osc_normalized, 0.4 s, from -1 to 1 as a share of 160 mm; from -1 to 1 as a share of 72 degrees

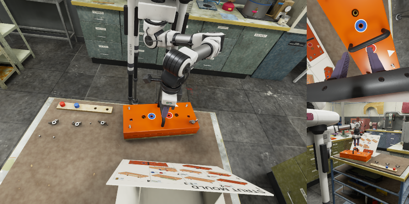R 749 68 169, 0 0 -100, -100 4 0, 41. Base. Camera 1126 -7 649, -65 4 -76, -5 99 10

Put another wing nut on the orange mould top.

[0.027, -0.596, 0.026, 0.002, 0.000, 0.213, 0.25, 0.000, 0.000, 0.000]
